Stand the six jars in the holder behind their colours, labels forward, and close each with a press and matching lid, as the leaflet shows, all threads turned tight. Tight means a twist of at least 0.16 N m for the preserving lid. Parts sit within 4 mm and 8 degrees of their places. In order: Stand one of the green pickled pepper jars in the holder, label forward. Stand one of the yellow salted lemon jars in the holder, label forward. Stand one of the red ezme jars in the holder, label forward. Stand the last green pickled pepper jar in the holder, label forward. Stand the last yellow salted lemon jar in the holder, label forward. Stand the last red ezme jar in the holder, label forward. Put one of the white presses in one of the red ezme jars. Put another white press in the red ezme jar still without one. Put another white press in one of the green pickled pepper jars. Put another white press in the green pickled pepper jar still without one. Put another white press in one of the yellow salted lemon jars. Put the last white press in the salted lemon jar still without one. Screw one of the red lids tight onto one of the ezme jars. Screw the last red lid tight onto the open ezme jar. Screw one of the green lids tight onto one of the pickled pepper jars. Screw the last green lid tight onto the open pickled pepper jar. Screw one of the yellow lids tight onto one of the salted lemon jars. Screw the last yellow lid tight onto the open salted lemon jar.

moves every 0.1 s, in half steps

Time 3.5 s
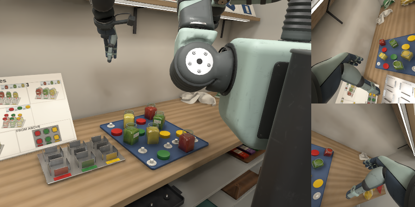C519 R550520487501600499495501600081t513490603i518589604m503590605r489590602e606464423 L465524442500600500504501400080t513510603i518411604m503410605r489410602e520451408

hold
R510500497 L514516513500502500500t500499501i500502501m500502500r500502500
R515500496 L526536532500506500500t500495501i500505501m500505500r500505500
R527500494 L542554552500508500500t500492501i500506501m500505500r500505500
R543500492 L554568563500510500500t500492501i500505500m500505500r500505500
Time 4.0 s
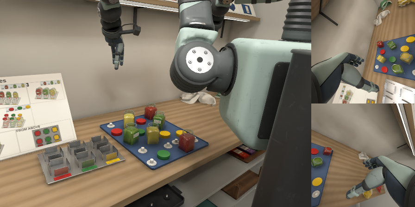C519 R554520486501600499495501600081t513490603i518589604m503590605r489590602e609462423 L471533450500600501500501400075t513504604i518417605m503415605r490415602e522454413

R556498486 L561576568500512500500i500505500m500505500r500505500
R564498483 L562578569500512500500t500499500i500502500m500501500r500505500
R568498482 L562578569500512500500t500492501i500504501m500502500
R572500481 L560578570500512500500t500499500i500501500r500501500e524558562
R576498482 L559580573502512499500t500497500i500502500
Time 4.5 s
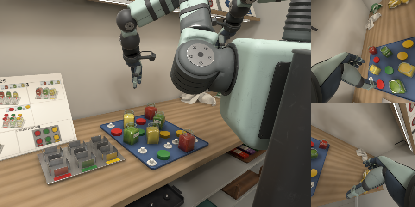C519 R572520483500600500495500600081t513490603i518589604m503590605r489590602e627457423 L487555470500600499488500401064t513498605i518422606m503419605r490420602e528466429

R580498481 L561580572502512499500t500491500i500506500m500503500
R580500481 L561578572501512502500t500503500i500499500m500502500
R575500480 L561576572501512502500m500501500
R570498482 L560578570502512499500
R564498483e560508491 L557578569502512499500e505556530
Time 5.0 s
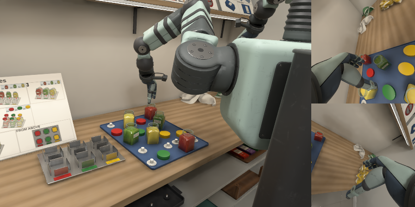C519 R592520479500600500495500600081t513490603i518589604m503590605r489590602e646456418 L503576491500600500477500403066t513500605i518421606m503421605r490420602e533483441

R554500486 L549568561500510500500t500501499e498548523
R545500489 L540556551501508502500
R531498491 L529540535502506501500
R521498492 L518526520502504499500
L507512508
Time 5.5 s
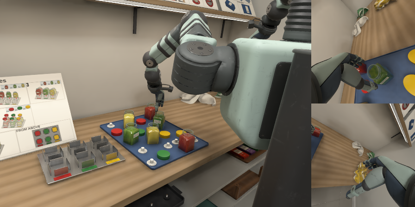C519 R601520477500600500495500600081t513490603i518589604m503590605r489590602e656457416 L512589502500600500471500404067t513501604i518421606m503421605r490420602e534493445

hold
hold
hold
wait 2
R501498496 L501496496
hold
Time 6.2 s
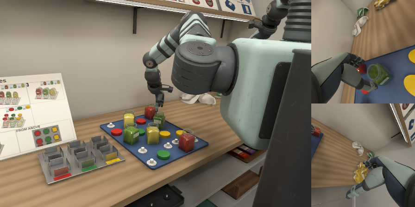C519 R601520477501600499495501600081t513490603i518589604m503590605r489590602e657457415 L512589502500600500471500404067t513501604i518421606m503421605r490420602e534493445

L499496496
hold
hold
hold
L507516496500496500500
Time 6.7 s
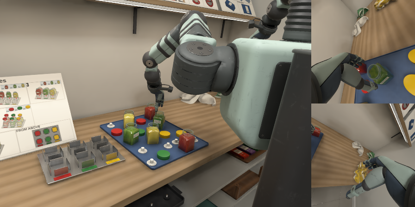C519 R601520477501600500495501600081t513490603i518589604m503590605r489590602e657457415 L512589502500600500472500404067t513501604i518421606m503421605r490420602e534493445

L511534495500490500500e502516506
L508550493e490520507
L503554497500496500500t500497500m500502500r500502500e484532511
L501546498t500493500i500503499m500505500r500505500e488532510
L501530498m500505500r500505500e496526507
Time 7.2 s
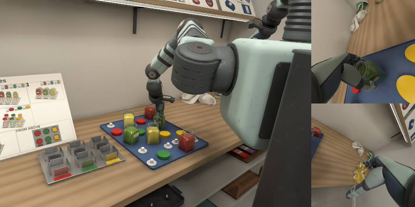C519 R601520477501600499495501600081t513490603i518589604m503590605r489590602e657457415 L513601501500600499476499403060t513496604i518423605m504424605r490424602e532499447

L499512498t500494500i500504500m500505500r500505500e499516504
L501502498t500494500i500506500m500505500r500505500e501508502
Lt500494500i500506500m500505500r500505500e498502501
Lt500500501i500505500m499500500r500501500
Lt500494500m500501500
Lt501481498i500509500m500505499r500502500
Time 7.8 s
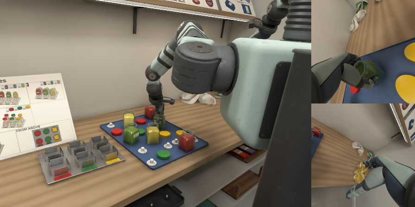C519 R601520477501600500495501600081t513490603i518589604m503590605r489590602e657457415 L513602501500600500476500403052t513493605i518429605m503428605r490428602e532501448

Lt502468493i500515498m500509498r500504500
L499498498t502466491i499518497m500510498r500505500
Lt502466491i499520497m500511498r500505500
Lr501505500
hold
hold
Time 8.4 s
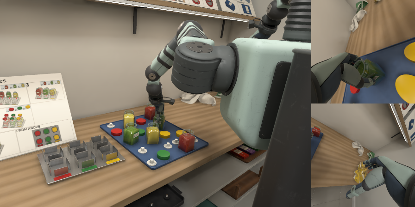C519 R601520477501600499495501600081t513490603i518589604m503590605r489590602e657457415 L513602501500600500476500403048t513490605i517430605m503429605r489429602e532501448

L499476498
L494452495501498502500
L481430485502490501500
L466416470502482499500
L451414460500478500500
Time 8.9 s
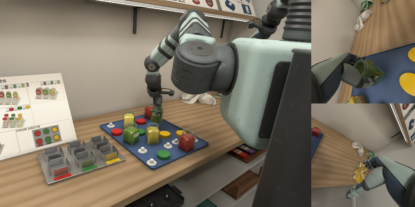C519 R601520477501600499495501600081t513490603i518589604m503590605r489590602e657457415 L509589498500600500483500401048t514490605i517430605m503429605r489429602e533490444

R501498496 L440422451500478500500
L430440445500476500500
L423458441500476500500
L417478437498476501500
L416492433500478500500t500467491i500520497e453492495
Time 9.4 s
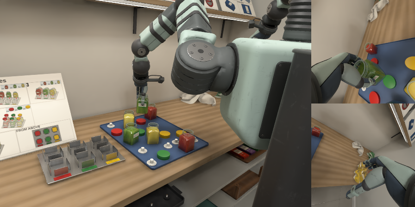C519 R601520477501600499495501600081t513490603i518589604m503590605r489590602e657457415 L490576483500600500505500400048t514490605i517430605m503429605r489429602e526477438

L416496433500476500500
L416498433500476500500
L416496433500476500500
L415498431500476500500
L415502431498478501500
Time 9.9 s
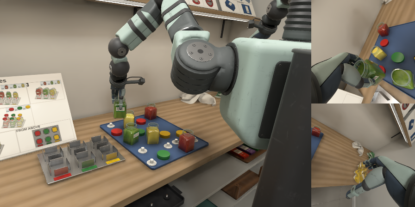C519 R601520477501600499495501600081t513490603i518589604m503590605r489590602e657457415 L467576465500600500527500404048t513490605i518430605m503429605r489429602e510476435

L416510435499478502500
L419520436501476502500
L421530436500476500500
L423534437500476500500
L426534438501476502500e440540486
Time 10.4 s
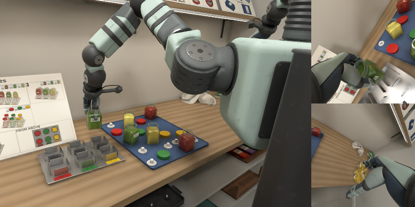C519 R601520477501600499495501600081t513490603i518589604m503590605r489590602e657457416 L444583448500600500547500412048t513490605i518430605m503429605r489429602e491481430

L434530446501480502500e448538486
L447524455500484500500e458532485
L464518469500488500500e469524488
L479512479501492502500
L492504488
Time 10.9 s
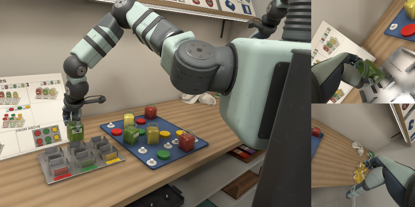C519 R601520476501600500495500600081t513490603i518589604m503590605r489590602e657457415 L431591438500600500559500419048t513490605i518430605m503429605r489429602e480489426

L499498496
hold
hold
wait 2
L504496499
L506496498
